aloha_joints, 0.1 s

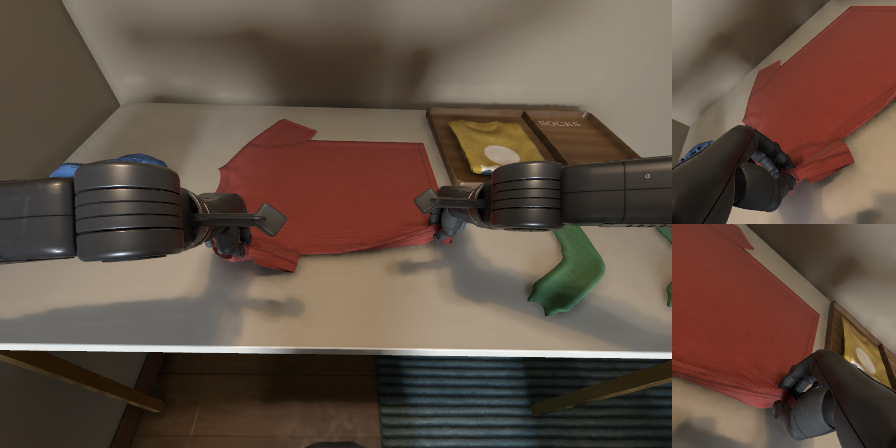R joints -45 134 47 120 58 -52 88, 535 -173 795, 1 0 -100, 100 0 1, 0, tips 16 43 122, 21 57 125, 4 56 124, -12 54 122, -28 56 110. L joints 110 50 -89 134 60 -89 84, 460 170 842, 0 0 -100, -100 0 0, 0, tips 18 -45 122, 23 -58 126, 4 -51 123, -12 -49 122, -27 -51 109. Torso joints 137. Base. Head 0 36. Camera 200 29 1208, 65 -2 -76, 0 -100 2
[1.922, 0.864, -1.545, 2.337, 1.053, -1.556, 1.462, 0.00, 0.018, -0.045, 0.122, 0.023, -0.058, 0.126, 0.004, -0.051, 0.123, -0.012, -0.049, 0.122, -0.027, -0.051, 0.109, -0.780, 2.344, 0.821, 2.094, 1.010, -0.905, 1.528, 0.00, 0.016, 0.043, 0.122, 0.021, 0.057, 0.125, 0.004, 0.056, 0.124, -0.012, 0.054, 0.122, -0.028, 0.056, 0.110, 0.137, 0.000, 0.000, 0.000, -0.002, 0.621]

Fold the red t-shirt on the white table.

[1.934, 0.858, -1.534, 2.323, 1.080, -1.562, 1.452, 0.00, 0.021, -0.077, 0.102, 0.019, -0.033, 0.115, 0.005, -0.044, 0.120, -0.012, -0.050, 0.122, -0.027, -0.052, 0.109, -0.772, 2.344, 0.821, 2.093, 1.024, -0.906, 1.520, 0.00, 0.016, 0.052, 0.119, 0.021, 0.050, 0.122, 0.005, 0.054, 0.124, -0.012, 0.054, 0.122, -0.028, 0.055, 0.110, 0.137, 0.000, 0.000, 0.000, -0.003, 0.621]
